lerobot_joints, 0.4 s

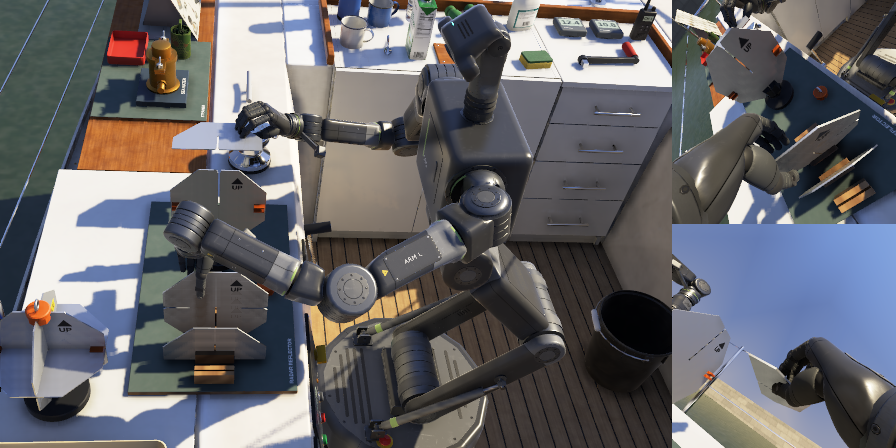R joints 0 31 -3 114 -22 18 54, 495 -203 210, 87 46 -19, 12 17 98, 0, tips 17 35 125, 21 46 116, 5 46 113, -11 44 113, -22 45 101. L joints 81 32 -55 58 89 -100 -70, 571 243 181, 2 23 -97, 9 97 23, 40, tips 15 -19 125, 21 -74 126, 4 -74 125, -12 -75 122, -28 -77 109. Torso joints 273. Base. Camera 530 1277 1359, -14 -71 -69, -99 9 11
{"right_j1.pos": 0.2, "right_j2.pos": 30.9, "right_j3.pos": -3.2, "right_j4.pos": 114.3, "right_j5.pos": -21.9, "right_j6.pos": 17.7, "right_j7.pos": 53.8, "right_grip.pos": 0, "right_thumb_x.pos": 16.6, "right_thumb_y.pos": 35.0, "right_thumb_z.pos": 125.4, "right_index_x.pos": 20.9, "right_index_y.pos": 46.0, "right_index_z.pos": 116.0, "right_middle_x.pos": 5.0, "right_middle_y.pos": 45.7, "right_middle_z.pos": 113.3, "right_ring_x.pos": -10.7, "right_ring_y.pos": 44.1, "right_ring_z.pos": 113.1, "right_little_x.pos": -21.8, "right_little_y.pos": 45.3, "right_little_z.pos": 101.2, "left_j1.pos": 81.0, "left_j2.pos": 31.5, "left_j3.pos": -55.2, "left_j4.pos": 58.5, "left_j5.pos": 88.6, "left_j6.pos": -100.3, "left_j7.pos": -69.7, "left_grip.pos": 42, "left_thumb_x.pos": 14.9, "left_thumb_y.pos": -18.7, "left_thumb_z.pos": 124.7, "left_index_x.pos": 21.2, "left_index_y.pos": -73.8, "left_index_z.pos": 125.8, "left_middle_x.pos": 4.1, "left_middle_y.pos": -74.0, "left_middle_z.pos": 124.9, "left_ring_x.pos": -12.3, "left_ring_y.pos": -75.0, "left_ring_z.pos": 121.5, "left_little_x.pos": -27.6, "left_little_y.pos": -76.5, "left_little_z.pos": 109.5, "t1.pos": 272.9, "forward.pos": 0.0, "left.pos": 0.0, "turn_left.pos": 0.0}

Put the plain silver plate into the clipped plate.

{"right_j1.pos": 0.2, "right_j2.pos": 30.8, "right_j3.pos": -3.1, "right_j4.pos": 114.2, "right_j5.pos": -21.9, "right_j6.pos": 17.9, "right_j7.pos": 53.7, "right_grip.pos": 0, "right_thumb_x.pos": 20.1, "right_thumb_y.pos": 72.6, "right_thumb_z.pos": 106.7, "right_index_x.pos": 19.0, "right_index_y.pos": 32.7, "right_index_z.pos": 106.2, "right_middle_x.pos": 4.8, "right_middle_y.pos": 33.2, "right_middle_z.pos": 102.3, "right_ring_x.pos": -11.1, "right_ring_y.pos": 44.1, "right_ring_z.pos": 113.8, "right_little_x.pos": -21.7, "right_little_y.pos": 45.2, "right_little_z.pos": 101.2, "left_j1.pos": 81.0, "left_j2.pos": 31.5, "left_j3.pos": -55.2, "left_j4.pos": 58.4, "left_j5.pos": 88.6, "left_j6.pos": -100.4, "left_j7.pos": -69.8, "left_grip.pos": 5, "left_thumb_x.pos": 16.9, "left_thumb_y.pos": -38.7, "left_thumb_z.pos": 124.7, "left_index_x.pos": 22.2, "left_index_y.pos": -55.4, "left_index_z.pos": 121.9, "left_middle_x.pos": 4.1, "left_middle_y.pos": -56.3, "left_middle_z.pos": 119.4, "left_ring_x.pos": -13.3, "left_ring_y.pos": -58.4, "left_ring_z.pos": 117.6, "left_little_x.pos": -27.7, "left_little_y.pos": -59.8, "left_little_z.pos": 108.5, "t1.pos": 272.9, "forward.pos": -0.1, "left.pos": -0.1, "turn_left.pos": 0.0}
